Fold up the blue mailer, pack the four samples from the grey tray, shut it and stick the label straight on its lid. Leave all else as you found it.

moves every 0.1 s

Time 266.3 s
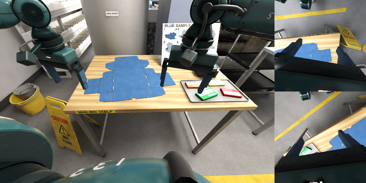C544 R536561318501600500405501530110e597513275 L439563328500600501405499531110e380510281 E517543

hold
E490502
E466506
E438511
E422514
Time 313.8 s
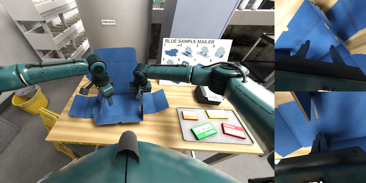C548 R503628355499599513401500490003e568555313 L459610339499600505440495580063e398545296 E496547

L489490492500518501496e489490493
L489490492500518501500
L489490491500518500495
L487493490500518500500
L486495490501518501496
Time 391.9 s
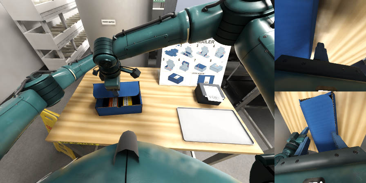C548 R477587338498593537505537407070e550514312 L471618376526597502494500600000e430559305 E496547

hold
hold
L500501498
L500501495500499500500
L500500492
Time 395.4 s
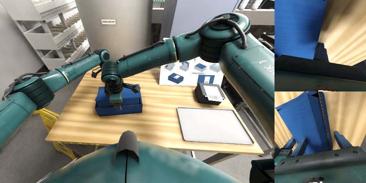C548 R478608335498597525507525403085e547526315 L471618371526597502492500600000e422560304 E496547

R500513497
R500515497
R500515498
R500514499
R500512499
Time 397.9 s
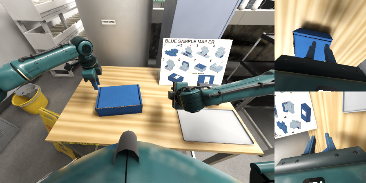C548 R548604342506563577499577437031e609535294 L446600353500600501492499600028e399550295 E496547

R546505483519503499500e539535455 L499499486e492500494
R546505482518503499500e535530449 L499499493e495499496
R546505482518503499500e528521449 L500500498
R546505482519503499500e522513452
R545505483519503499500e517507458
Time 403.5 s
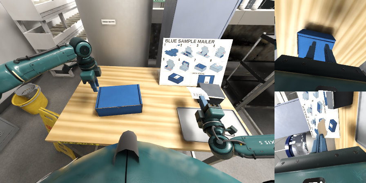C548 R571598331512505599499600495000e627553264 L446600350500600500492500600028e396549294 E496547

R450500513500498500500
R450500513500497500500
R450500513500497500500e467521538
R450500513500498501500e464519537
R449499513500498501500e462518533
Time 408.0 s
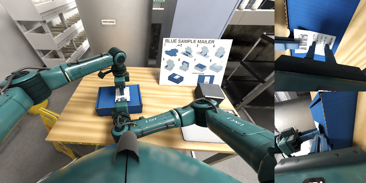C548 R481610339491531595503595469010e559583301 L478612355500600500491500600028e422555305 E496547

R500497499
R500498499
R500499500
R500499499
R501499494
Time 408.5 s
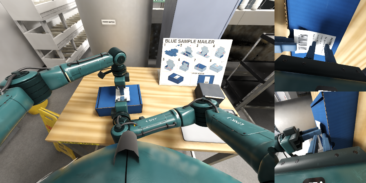C548 R481609337490531595503595469015e559583302 L478612355500600500491500600028e422555305 E496547

R504497490500500500505 L500505500
R513495490 L500499500
R524494493500500500508 L500492499
R534493498499501500500 L501487490
R539492504499501500509e537487501 L502488479
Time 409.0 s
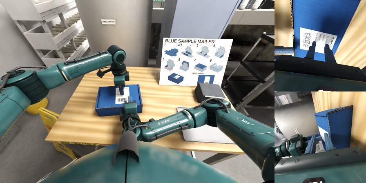C548 R490606333491532594503595468026e568582301 L478609353500600500491500600028e420554304 E496547

R541492510499501500500 L502495475
R542491516498501500510 L502502477
R541489522496500500500 L501509485
R540488526495500499511e544472493 L501513494
R540488529496500499500e541470491 L500513499
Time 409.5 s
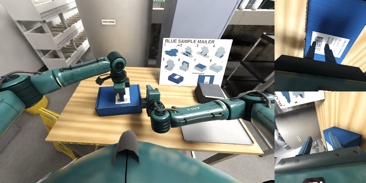C548 R515600344491538592503593462055e592571298 L479612343500600500491500600028e416557302 E496547

R537489527496500500500e537473488 L500509500
R523493516 L500504500
R507497505
R500500501
hold
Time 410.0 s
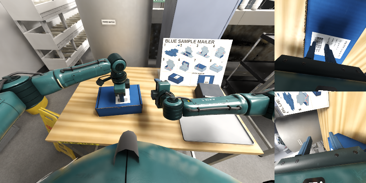C548 R523597350491540591503591460055e602563295 L479613343500600501491499600028e416557302 E496547

R502500501500501500505 L500503500
R508498506499500499500 L500498500
R514497510498500499500 L500492500
R511497508 L499480501
L494471501500500500508
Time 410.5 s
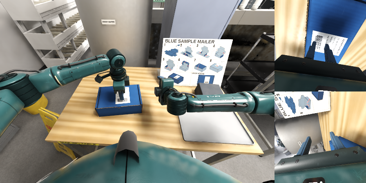C548 R528596353492542590504591458060e605561293 L479608343500600500491500600028e415555303 E496547

L481472500
L467478500500500500515
L458485500e470489488
L455489500499500500523e469491485
R500500500 L455491500e470493483
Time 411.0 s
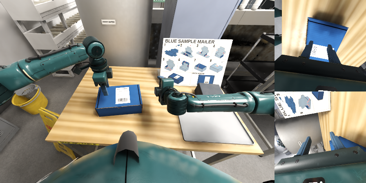C548 R528596353492542590504591458060e605561293 L459597343500600500491500600050e402549297 E496547

L455491500500500500512
L456491500
L459492500500500500503
L470494500
L481497500
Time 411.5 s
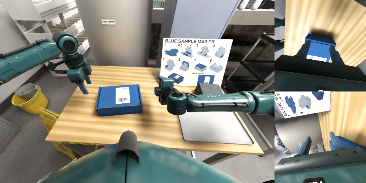C548 R528596353492542590504591458060e605561293 L439593343501600500491500600060e389547288 E496547

L491499500
R500500500
hold
hold
hold
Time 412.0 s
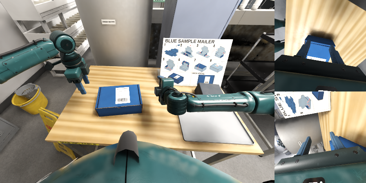C548 R528596353492542590504591458060e605561293 L437592343501600500491500600060e388547287 E496547

hold
hold
hold
hold
hold
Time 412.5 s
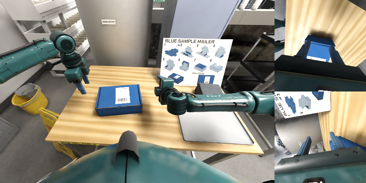C548 R528596353492542590504591458060e605561293 L437592343500600500491500600060e388547287 E496547

done
